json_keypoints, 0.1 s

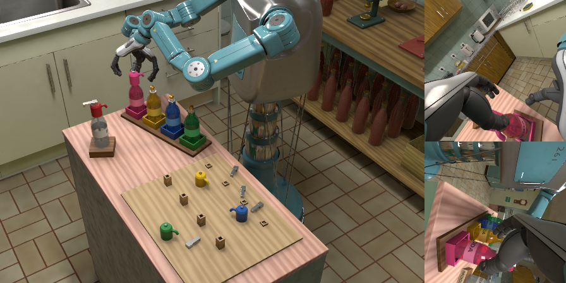R 492 -39 1016, 42 69 -59, -82 57 8, 67, tips 15 6 125, 21 88 126, 4 88 125. L 540 -6 1068, 0 0 -100, -100 -2 0, 52, tips 15 -13 124, 24 -80 125, 7 -81 125. Base. Camera 602 1689 2098, -17 -75 -63, -98 22 0
{"right": {"points": [441.5, -121.7, 1086.5, 527.5, -63.8, 1012.0, 456.6, -14.2, 1019.3], "thumb": [15.1, 6.1, 124.6], "index": [21.1, 87.8, 125.7], "middle": [4.2, 88.1, 125.4]}, "left": {"points": [539.9, -6.8, 1187.9, 503.9, -7.2, 1067.9, 576.2, -5.6, 1067.9], "thumb": [14.7, -13.2, 124.1], "index": [23.9, -80.4, 125.3], "middle": [6.9, -80.8, 124.8]}, "base": [0.0, 0.0, 0.000]}

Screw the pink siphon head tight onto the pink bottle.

{"right": {"points": [456.9, -106.6, 1070.8, 540.2, -39.5, 1001.1, 463.3, 1.2, 1002.7], "thumb": [15.2, 5.8, 124.6], "index": [21.0, 88.3, 125.7], "middle": [4.1, 88.7, 125.3]}, "left": {"points": [540.0, -6.8, 1187.9, 503.7, -7.1, 1067.9, 576.4, -5.7, 1067.9], "thumb": [14.8, -13.0, 124.1], "index": [23.9, -80.6, 125.3], "middle": [6.9, -80.8, 124.7]}, "base": [-0.1, 0.2, 0.000]}
